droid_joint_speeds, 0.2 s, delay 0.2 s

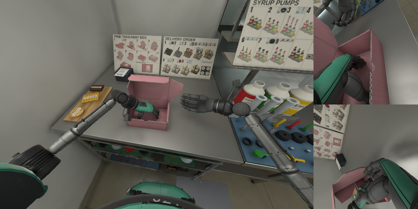R joints 15 38 -17 112 77 -50 103, 502 -71 163, 18 98 10, 58 -2 -82, 44, tips 15 17 124, 21 77 126, 4 76 125, -12 77 122, -27 80 109. L joints 28 38 -33 105 63 -69 -32, 452 110 16, 2 -2 -100, -39 92 -2, 90, tips 15 6 124, 21 -99 125, 4 -99 126, -12 -100 122, -28 -100 105. Torso joints 274. Base. Head 7 42. Camera 115 18 509, 68 8 -73, 12 -99 0

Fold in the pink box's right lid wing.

[-0.04, 0.06, 0.02, -0.02, 0.05, 0.18, -0.74, 0.54, 0.000, 0.000, 0.000, 0.000, 0.000, 0.000, 0.000, 0.000, 0.000, 0.000, 0.000, 0.000, 0.000, 0.000, 0.000, 0.00, 0.00, 0.00, 0.00, 0.00, 0.00, 0.00, 0.22, 0.000, 0.000, 0.000, 0.000, 0.000, 0.000, 0.000, 0.000, 0.000, 0.000, 0.000, 0.000, 0.000, 0.000, 0.000, 0.000, 0.000, 0.000, 0.00, 0.00, 0.00]
